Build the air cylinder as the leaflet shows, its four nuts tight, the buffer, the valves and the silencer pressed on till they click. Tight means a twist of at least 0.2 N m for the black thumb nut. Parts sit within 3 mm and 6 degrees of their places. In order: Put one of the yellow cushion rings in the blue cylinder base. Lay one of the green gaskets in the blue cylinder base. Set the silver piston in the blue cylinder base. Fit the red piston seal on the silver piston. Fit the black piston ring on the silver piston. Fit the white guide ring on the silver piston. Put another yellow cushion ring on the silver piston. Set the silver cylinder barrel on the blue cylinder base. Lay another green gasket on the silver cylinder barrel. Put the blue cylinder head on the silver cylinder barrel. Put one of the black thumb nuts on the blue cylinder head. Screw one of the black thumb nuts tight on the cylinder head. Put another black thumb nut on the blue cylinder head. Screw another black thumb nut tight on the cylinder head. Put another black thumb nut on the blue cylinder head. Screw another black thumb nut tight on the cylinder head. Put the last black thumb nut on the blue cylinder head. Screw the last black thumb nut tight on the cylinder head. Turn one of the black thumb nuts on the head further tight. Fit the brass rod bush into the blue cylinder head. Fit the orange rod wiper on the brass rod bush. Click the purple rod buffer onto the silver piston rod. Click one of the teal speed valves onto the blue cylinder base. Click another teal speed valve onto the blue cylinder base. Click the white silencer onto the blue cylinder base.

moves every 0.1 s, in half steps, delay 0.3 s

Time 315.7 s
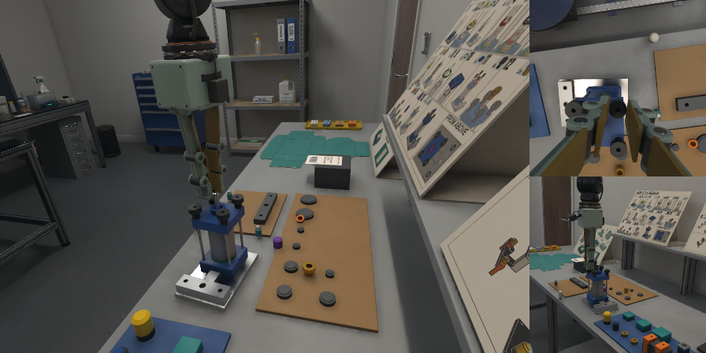C524 R467564386500600500557500582024e398388357

R500498500500584500500
R500498500500584500500
R500498500500584500500
R500498500500584500500
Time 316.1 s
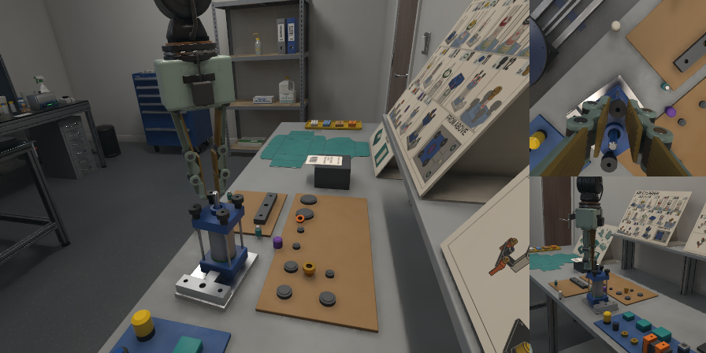C524 R467564386500600500594500534024e398388357

R500498500500584500500
R500498500500584500500
R500498500500584500500
R500498500500584500500
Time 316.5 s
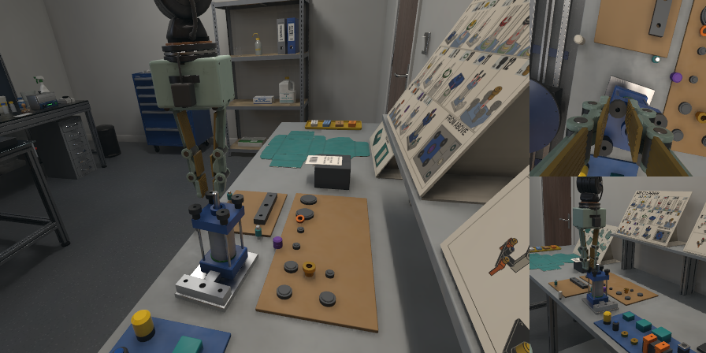C524 R467564386500600500596500473024e398388357

R500498500500574500500
R500498500500544500500
hold
hold
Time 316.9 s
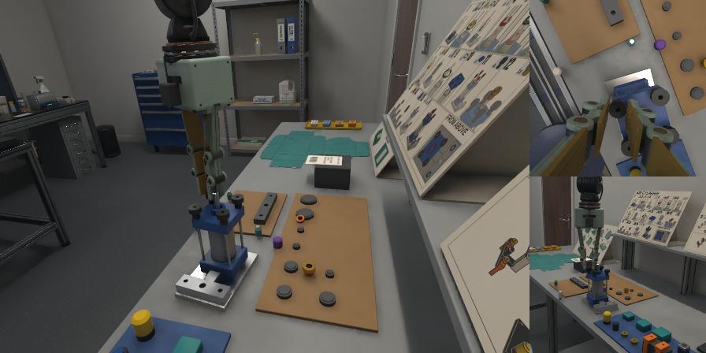C524 R467564386500600500564500423024e398388357

hold
hold
hold
R502496499
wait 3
R500496500502500499514
R500496500502500499507
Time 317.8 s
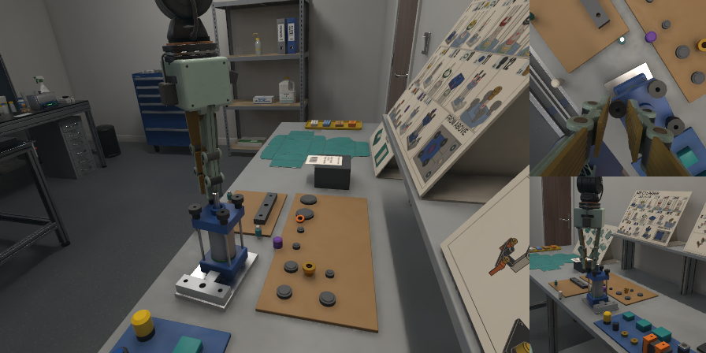C524 R467564386500600500554500416024e398388357

hold
hold
R500500500500492500500
R500502500500462500500
R500500500500432500500
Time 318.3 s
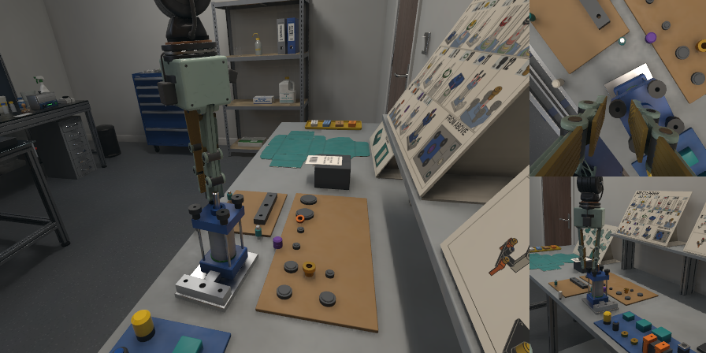C524 R467564386500600501554500416033e398388356

R500500500500418500500
R499500498500416500500
R499500498499416498500
R500500500499416498500
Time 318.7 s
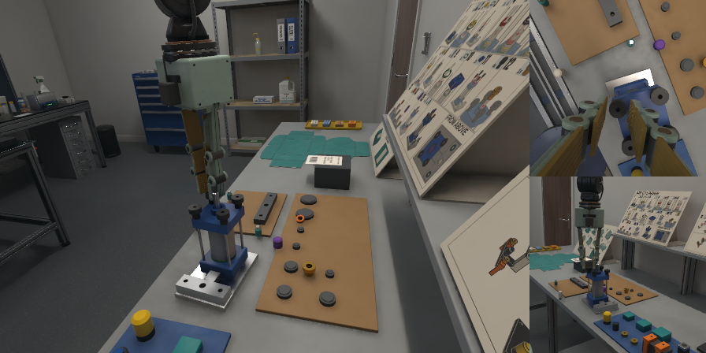C524 R467564386500600501574500432031e398388357

R500500500500414500500
R502502499498416501500
R500500500500416500500
R499498503500416500500
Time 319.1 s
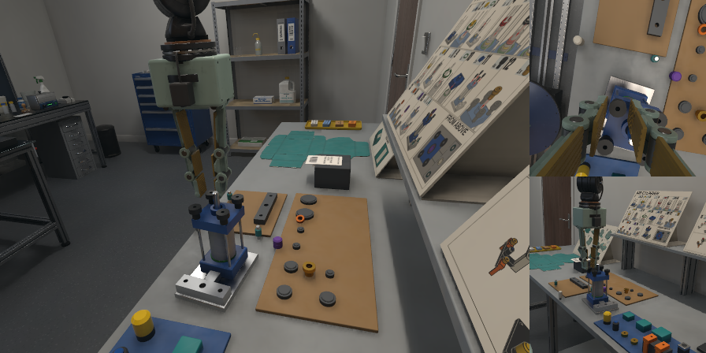C524 R467564385500600500598500479031e397388357

R500500500500416500500
R500502500500416500500
R500500500500416500500
R500498500500418500500
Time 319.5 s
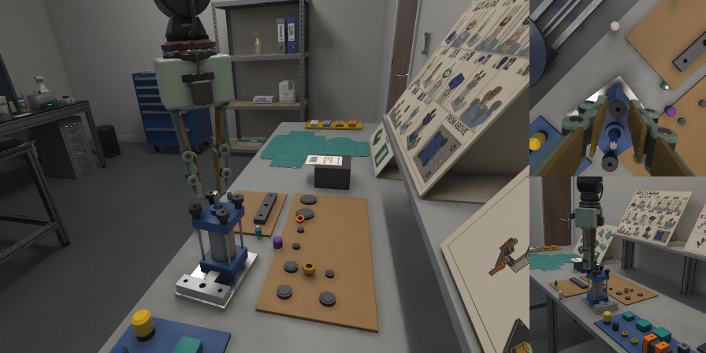C524 R467564385500600500588500547031e397388357

R500500500500416500500
R500500500500416500500
R500500500500416500500
R500500500500414500500
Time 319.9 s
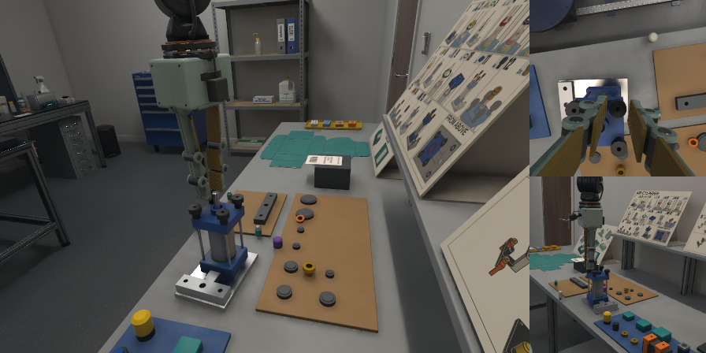C524 R467564386500600500546500589031e398388357

R500500500499414498500
R500500500499416498500
R500500500500418500500
R502500499500416500500
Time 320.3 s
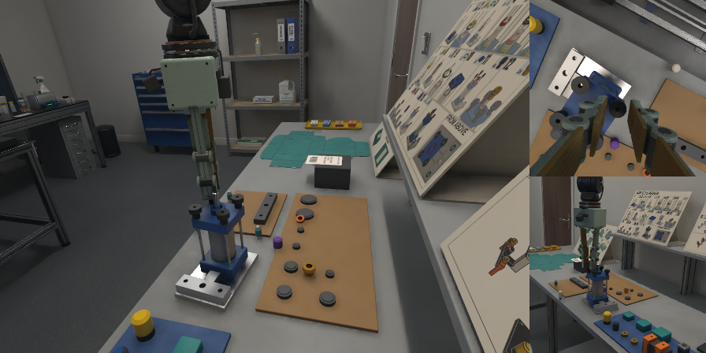C524 R467564386500600500485500599031e398388357

R500500500500416500500
R500500500500416500500
R500500500500416500500
R500500500500416500500
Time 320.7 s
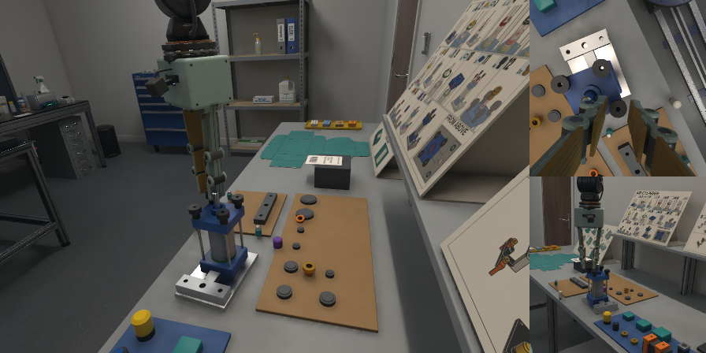C524 R467564385500600500431500572031e398388357

R499500498500416500500
R500500500499416498500
R500500500499416498500
R498500501500418500500
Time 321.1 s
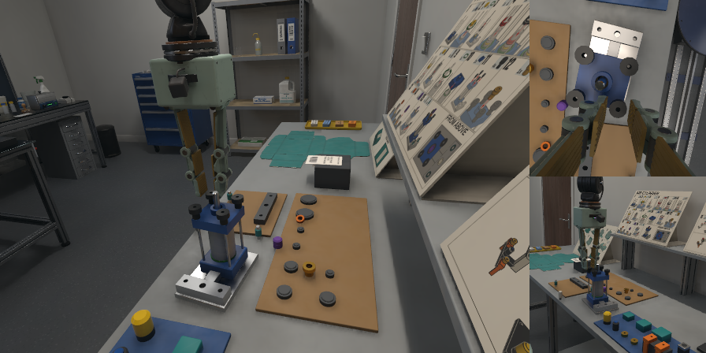C524 R467564386500600500402500519031e398388357

R502502499500416500500
R500500500500416500500
R500498500500416500500
R500500500500416500500
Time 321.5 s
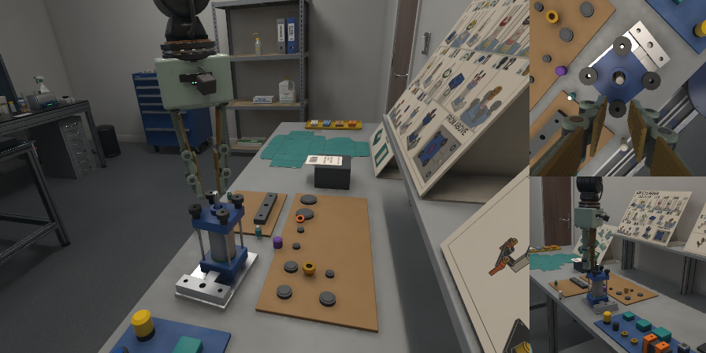C524 R467564385500600500409500460031e397388357

R500500500500416500500
R500500500500416500500
R500500500500416500500
R500502500500436500500
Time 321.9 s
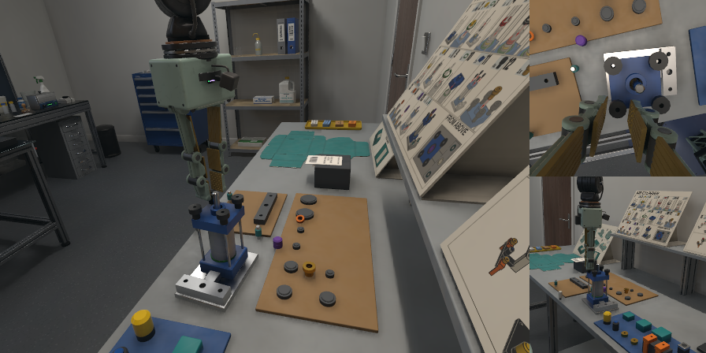C524 R467564385500600500449500414031e398388357

R500500500500470500500
hold
R500500500500500500483
hold
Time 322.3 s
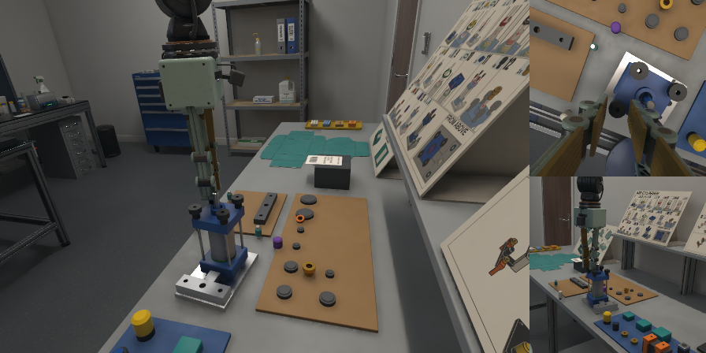C524 R467564385500600500503500400031e398388357

hold
hold
R500500500500502500500
R500500500500522500500
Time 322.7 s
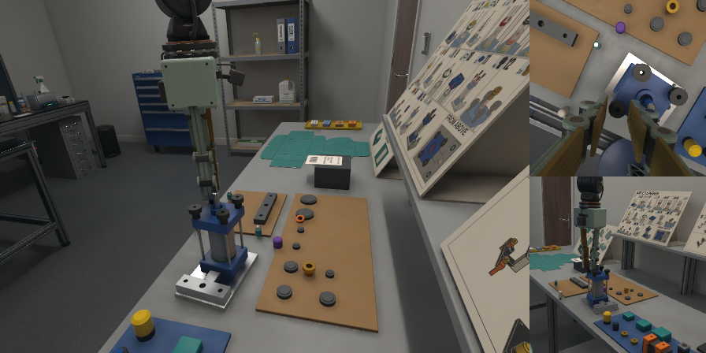C524 R467564385500600500506500400026e398388357

R500500500500554500500
R500500500500576500500
R500502500500584500500
R500502500500584500500
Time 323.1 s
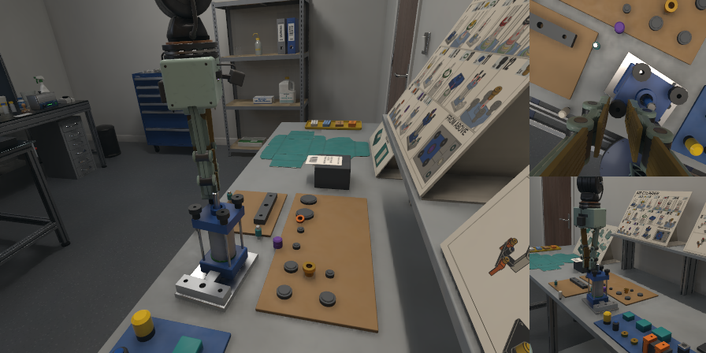C524 R467564386500600500500500400024e398388357

R500502500500584500500
R500502500500582500500
R500504500500582500500
R500504500500584500500
